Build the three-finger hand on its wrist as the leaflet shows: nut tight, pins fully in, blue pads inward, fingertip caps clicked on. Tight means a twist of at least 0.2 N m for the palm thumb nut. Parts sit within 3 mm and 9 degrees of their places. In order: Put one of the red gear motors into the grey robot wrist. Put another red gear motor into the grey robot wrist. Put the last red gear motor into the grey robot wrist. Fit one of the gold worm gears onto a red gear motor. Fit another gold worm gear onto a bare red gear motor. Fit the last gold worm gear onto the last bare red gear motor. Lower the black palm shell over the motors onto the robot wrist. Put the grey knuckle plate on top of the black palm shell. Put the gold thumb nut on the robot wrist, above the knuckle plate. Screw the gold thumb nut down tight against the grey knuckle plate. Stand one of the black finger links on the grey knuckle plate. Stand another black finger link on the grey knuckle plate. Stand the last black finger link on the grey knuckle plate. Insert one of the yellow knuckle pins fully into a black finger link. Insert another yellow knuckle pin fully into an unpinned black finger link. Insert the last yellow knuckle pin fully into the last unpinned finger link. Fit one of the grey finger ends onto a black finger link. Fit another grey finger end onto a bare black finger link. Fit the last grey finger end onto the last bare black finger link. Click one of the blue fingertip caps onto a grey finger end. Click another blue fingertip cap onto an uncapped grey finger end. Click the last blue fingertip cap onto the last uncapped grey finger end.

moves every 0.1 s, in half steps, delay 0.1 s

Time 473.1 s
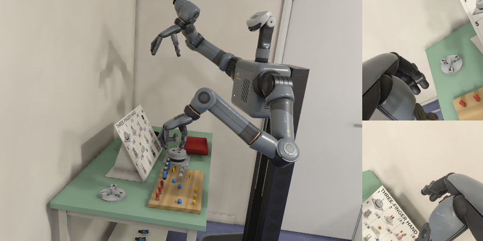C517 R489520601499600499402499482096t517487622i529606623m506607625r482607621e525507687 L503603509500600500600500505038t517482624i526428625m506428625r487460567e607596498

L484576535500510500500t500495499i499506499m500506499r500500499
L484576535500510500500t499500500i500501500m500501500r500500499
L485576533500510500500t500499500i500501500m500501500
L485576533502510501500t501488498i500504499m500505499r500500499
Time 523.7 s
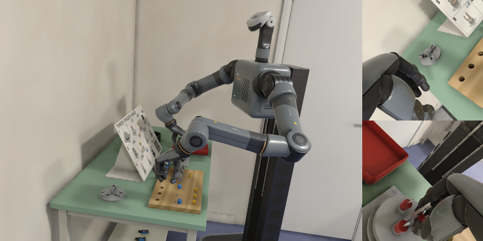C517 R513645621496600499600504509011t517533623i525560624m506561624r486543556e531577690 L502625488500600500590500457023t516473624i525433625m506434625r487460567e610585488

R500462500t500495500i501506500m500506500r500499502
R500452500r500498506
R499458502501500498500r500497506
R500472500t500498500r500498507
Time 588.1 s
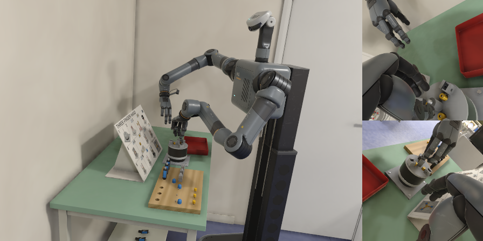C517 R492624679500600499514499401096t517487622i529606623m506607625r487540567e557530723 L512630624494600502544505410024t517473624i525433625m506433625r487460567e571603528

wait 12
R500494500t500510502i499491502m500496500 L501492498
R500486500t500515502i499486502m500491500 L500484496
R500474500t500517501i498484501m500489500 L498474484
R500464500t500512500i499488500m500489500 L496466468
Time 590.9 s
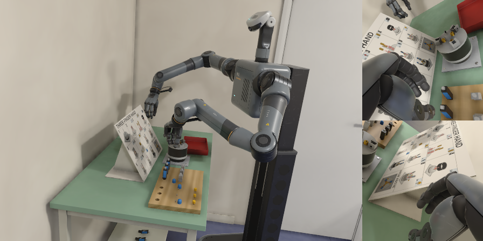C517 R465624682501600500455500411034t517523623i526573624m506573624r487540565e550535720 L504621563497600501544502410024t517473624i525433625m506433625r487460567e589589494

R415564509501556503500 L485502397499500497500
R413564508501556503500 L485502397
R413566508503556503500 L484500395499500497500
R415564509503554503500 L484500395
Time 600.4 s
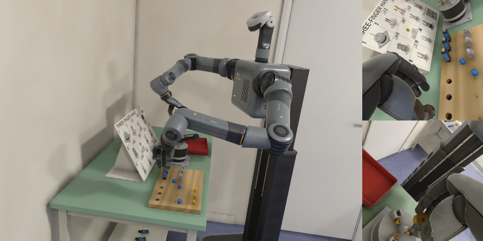C517 R508615628501600496599500516016t517530623i525562624m506564624r486543556e522541694 L497624513499600500543500410024t517473624i525433625m506433625r487460567e594579485

R516558487500464500500e481526467
R509544493500478500500t502523492e489520478
R505528498e497514492
R502512501
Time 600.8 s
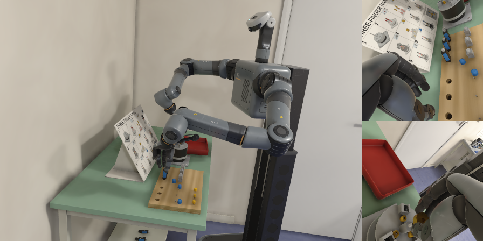C517 R511626625502600496592499539016t517530623i525562624m506564624r486543556e519546688 L497624513499600500543500410024t517473624i525433625m506433625r487460567e594578485

R500504500t501516495i500494498m500489495
hold
Rm500489496
hold
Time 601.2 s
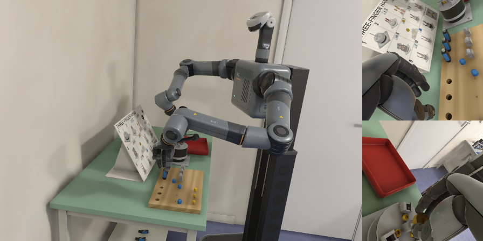C517 R511628625502600496592500539017t517530623i525562624m506564624r486543556e519546688 L497624513499600500543500410024t517473624i525433625m506433625r487460567e594579485

hold
R499502502501500503500
R500504500503500503500
R500506500504500501500
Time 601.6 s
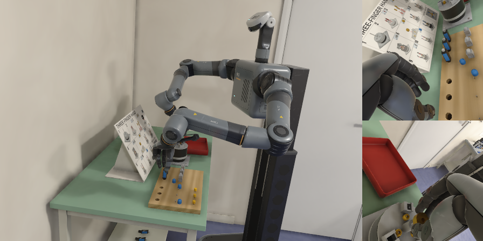C517 R511628625501600497592500538017t517530623i525562624m506564625r486543556e519546688 L497624513499600500543500410024t517473624i525433625m506433625r487460567e594579485

R500506500504500501500
R501506498
R503506499
R502506501
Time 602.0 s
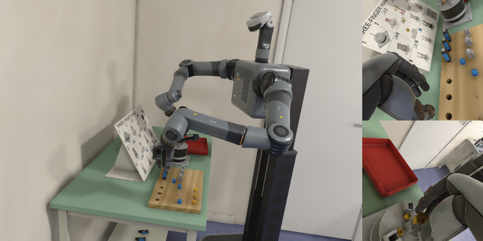C517 R511629625500600499592500538017t517530623i525562624m506564625r486543556e518547687 L497624513499600500543500410024t517473624i525433625m506433625r487460567e594579485

R500504500
R500502500
hold
hold
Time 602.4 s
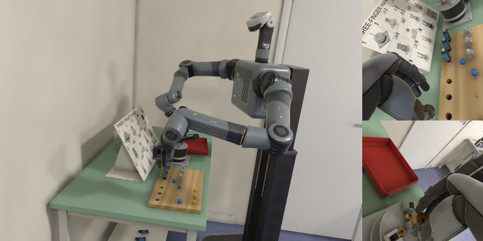C517 R511630625500600499592500539017t517530623i525562624m506564625r486543556e518547687 L497624513499600500543500410024t517473624i525433625m506433625r487460567e594579485

R500502500
R500504500
R500506500
R500506500
hold
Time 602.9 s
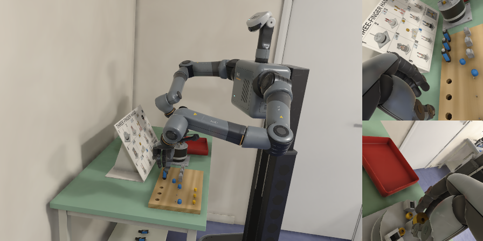C517 R511631625500600499592500538017t517530623i525562624m506564625r486543556e518548687 L497624513499600500543500410024t517473624i525433625m506433625r487460567e594579485

Rt501517495m500488495
Rt501520494i500492497m500487494
Rt502522493i499491497m500485494
Rt502523492i499490497m500485493
hold
R500502500502504501500i499491497
R500502500502530501500t502521493m500486494
R502500501500558500500t502520494i500492498m500487495
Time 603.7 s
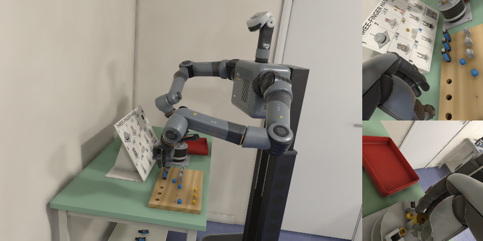C517 R511631625500600500594500535016t517530623i525562624m506564624r486543556e519548688 L497624513499600500543500410024t517473624i525433625m506433625r487460567e594579485

R502500501497588501500t502519494i500493498e530492553
R503500499500604500500
R503500499500596500500t501516495i500494498m500488495
R503500499498576499500t501518495i500493498
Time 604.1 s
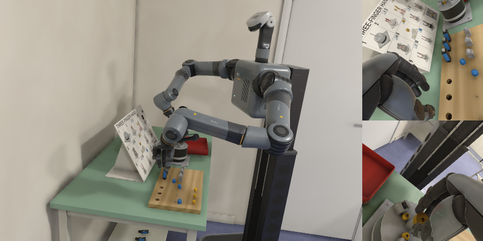C517 R511631626499600500596501471017t517530623i525562624m506564624r486543556e526546700 L497624513499600500543500410024t517473624i525433625m506433625r487460567e594578486

R500500500498544499500
Rt501515495i500495498m500489495
R498500499500502500500t502512497i500497499m500490496
Ri500496499
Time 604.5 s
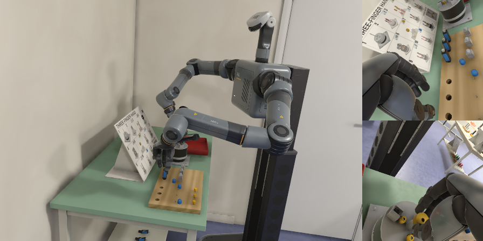C517 R512631626499600499584500446017t516530623i525562624m506564624r486543556e530545704 L497624513499600500543500410024t517473624i525433625m506433625r487460567e594578486

Rt502515496i500495499m500489496
Rt501517495i500493498m500488495
Rt501514496i500495498m500491496
Rt500504499i500498499m500497499
Rt500499500i500501500m500501500
Rt500498500i500501500m500501500
Rt500498500i500502500m500501500
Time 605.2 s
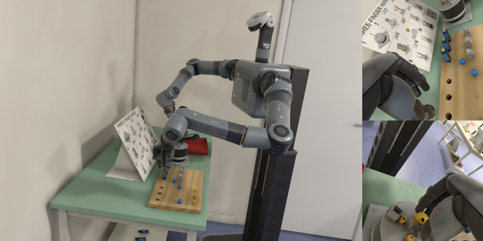C517 R512631625499600499584500446021t517528624i525564624m506566625r486543556e530545704 L497624513499600500543500410024t517473624i525433625m506433625r487460567e594578485

Rt500497500i500502500m500502500
Rt500495500i501506500m500505500r500499502
Rt500492500i501510500m500509499r500499505
Rt500493500m500507500r500497506
Rm500504500r500498506
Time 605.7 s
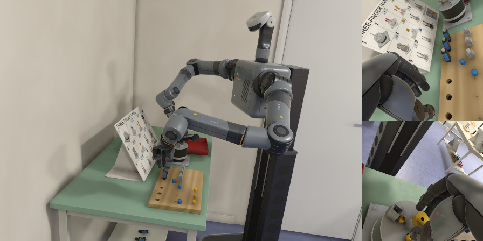C517 R511631625499600499584500446034t517521624i526572624m506573624r487542560e529545704 L497624513499600500543500410024t517473624i525433625m506433625r487460567e594578485

Rr500499505
Rr500500504
R503500499
R506500496
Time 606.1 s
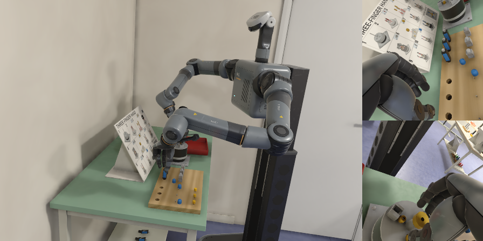C517 R511631625499600499584500446040t517518624i526575624m506575625r487540566e529546704 L497624513499600500543500410024t517473624i525433625m506433625r487460567e594578485

R509500493e498494499
R513500488e494494493
R517498485
R520498497
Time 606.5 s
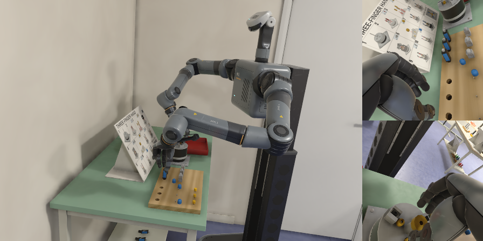C517 R514631624499600499584500446041t517517624i526575624m506575625r487540566e529545703 L497624513499600500543500410024t517473624i525433625m506433625r487460567e594578486

R522500509
R524500510t500506500
R525500503t500507500
R523500490t500509499
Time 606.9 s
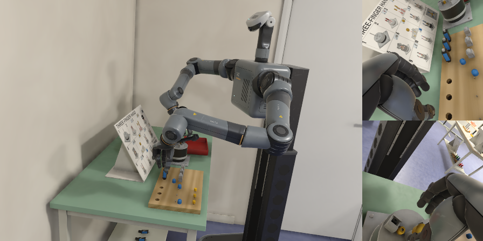C517 R518631625499600499584500446045t517513624i526575624m506575625r487540567e531544706 L497624513500600500543500410024t517473624i525433625m506433625r487460567e594578486

R522500477t500509499
R513498467t499510499
R499498465t497508499
R484498470t495504499
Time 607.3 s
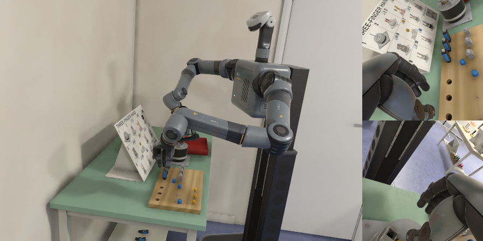C517 R522631621500600499584500446036t520523623i526575624m506575625r487540567e529545703 L497624513499600500543500410024t517473624i525433625m506433625r487460567e594578486

R474500479t495499500
R468502494t496496500
R467502506t498494501
R477500514t499493501
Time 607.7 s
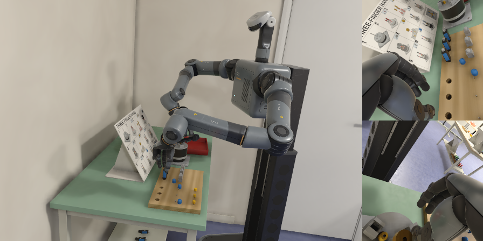C517 R516631617499600499584500446033t514526622i526575624m506575625r487540567e527547700 L497624512499600500544500410024t517473624i525433625m506433625r487460567e594578486

R488500519t501492501
R499502523t502492501
R508502529t504493501
R517500528t505496501
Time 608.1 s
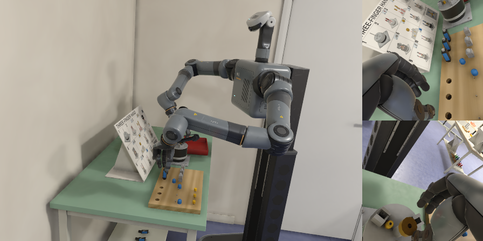C517 R514631620499600499585500447042t512517623i526575624m506575625r487540567e528546703 L497625512499600500544500410024t517473624i525433625m506433625r487460567e594578486

R523500524t506500501
R525500514t506504500e510488513
R525500503t504506500
R522500489t502506499
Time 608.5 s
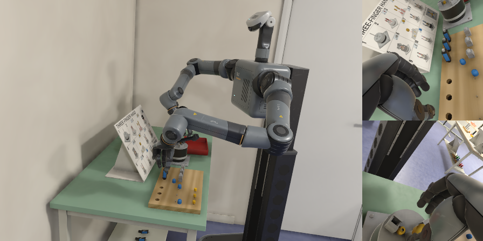C517 R518631625499600499584500446045t518513624i526575624m506575625r487540567e531544706 L497624513499600500543500410024t517473624i525433625m506433625r487460567e594578486

R520500476t500506499
R510500470t499505499
R500498468t496505500 L501500498
R486498471t495504500
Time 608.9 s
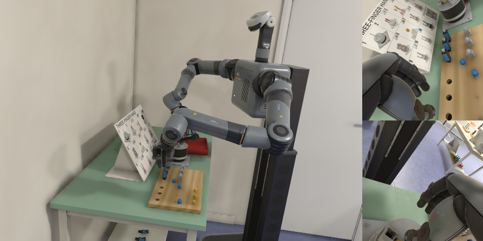C517 R522632621500600499584500446039t523519623i526575624m506575625r487540567e529546704 L497624513499600500543500410024t517473624i525433625m506433625r487460567e594578486

R472500478t493500500
R465502490t493497500
R464502505t494493501
R472502517t496491501 L499500504
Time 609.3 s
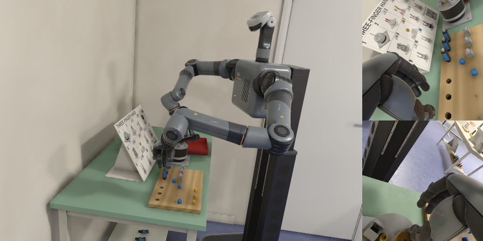C517 R517631617499600499584500446032t516527622i526575624m506575625r487540567e527547700 L498624512499600500544500410024t517473624i525433625m506433625r487460567e594578485

R483502521t498489501
R498502527t501490501
R506500528
R515500527t505496501 L499498502
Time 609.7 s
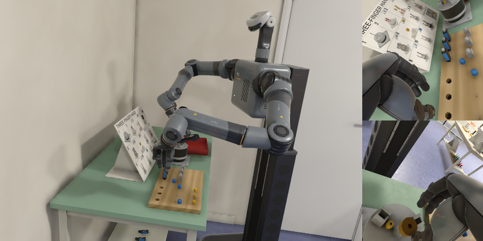C517 R514631621499600499585500447043t511515623i526575624m506575625r487540567e528546703 L497625512500600500544500410024t517473624i525433625m506433625r487460567e594578485

R521500523t506500501e513486516
R522500515t506504500 L502500501
R523500503t505507500 L503500499
R522500489t502507499
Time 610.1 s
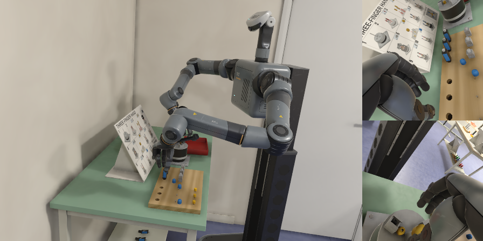C517 R518631625499600499584500446047t517512624i526575624m506575625r487540567e531544705 L497624513500600500543500410024t517473624i525433625m506433625r487460567e594578486

R522500478t501508499
R510500470t499507499
R500500468t497507499 L501500498
R484498470t495505500
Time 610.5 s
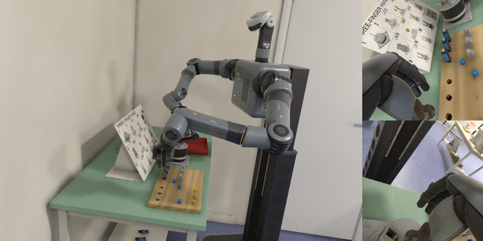C517 R522632621500600499584500446039t523520623i526575624m506575625r487540567e529546704 L497624513499600500543500410024t517473624i525433625m506433625r487460567e594578486

R472500478t493501500
R465500490t493497501
R464502505t494493501
R473502515t496491501
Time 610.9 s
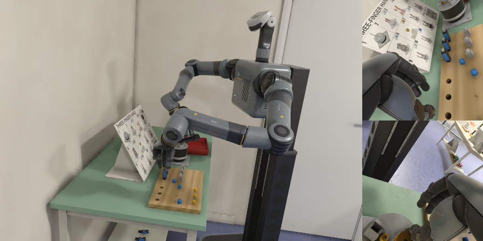C517 R517631617499600499584500446031t516527622i526575624m506575625r487540567e527547700 L498624512499600500544500410024t517473624i525433625m506433625r487460567e594578486

R483502521t498489501
R496502526t501490501
R506500528t503492501
R515500527t505496501 L499498504
